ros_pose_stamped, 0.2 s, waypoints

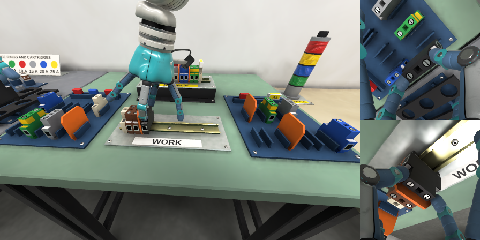R 407 116 52, -3 24 -97, -100 -5 1, 40, tips 0 -25 121, 76 0 122, 0 28 122, -84 0 118. L 355 415 116, 2 -24 -97, -100 -7 0, 33, tips 0 22 121, 77 0 122, 0 -24 122, -81 0 120. Base. Head 7 36. Camera 163 11 206, 80 10 -59, 13 -99 0
right_pose: {position: {x: 0.4070, y: 0.1160, z: 0.0519}, orientation: {x: -0.718, y: 0.685, z: 0.095, w: 0.080}}
right_gripper: {position: 0.0400}
right_thumb: {thumb_x: 0.0000, thumb_y: -0.0253, thumb_z: 0.1215}
right_index: {index_x: 0.0756, index_y: 0.0000, index_z: 0.1216}
right_middle: {middle_x: 0.0000, middle_y: 0.0281, middle_z: 0.1225}
right_ring: {ring_x: -0.0845, ring_y: 0.0000, ring_z: 0.1177}
left_pose: {position: {x: 0.3549, y: 0.4150, z: 0.1157}, orientation: {x: 0.725, y: -0.678, z: 0.089, w: 0.082}}
left_gripper: {position: 0.0328}
left_thumb: {thumb_x: 0.0000, thumb_y: 0.0220, thumb_z: 0.1214}
left_index: {index_x: 0.0766, index_y: 0.0000, index_z: 0.1218}
left_middle: {middle_x: 0.0000, middle_y: -0.0242, middle_z: 0.1219}
left_ring: {ring_x: -0.0810, ring_y: 0.0000, ring_z: 0.1200}
base: {forward: 0.0000, left: 0.0000, turn_left: 0.000}
head: {pan: 0.130, tilt: 0.628}

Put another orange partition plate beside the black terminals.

right_pose: {position: {x: 0.4089, y: 0.1096, z: 0.0628}, orientation: {x: -0.719, y: 0.684, z: 0.092, w: 0.084}}
right_gripper: {position: 0.0430}
right_thumb: {thumb_x: 0.0000, thumb_y: -0.0263, thumb_z: 0.1215}
right_index: {index_x: 0.0753, index_y: 0.0000, index_z: 0.1217}
right_middle: {middle_x: 0.0000, middle_y: 0.0296, middle_z: 0.1224}
right_ring: {ring_x: -0.0833, ring_y: 0.0000, ring_z: 0.1188}
left_pose: {position: {x: 0.3548, y: 0.4148, z: 0.1153}, orientation: {x: 0.726, y: -0.677, z: 0.091, w: 0.082}}
left_gripper: {position: 0.0184}
left_thumb: {thumb_x: 0.0000, thumb_y: -0.0091, thumb_z: 0.1004}
left_index: {index_x: 0.0765, index_y: 0.0000, index_z: 0.1219}
left_middle: {middle_x: 0.0000, middle_y: 0.0207, middle_z: 0.0835}
left_ring: {ring_x: -0.0855, ring_y: 0.0000, ring_z: 0.1173}
base: {forward: 0.0002, left: 0.0000, turn_left: 0.000}
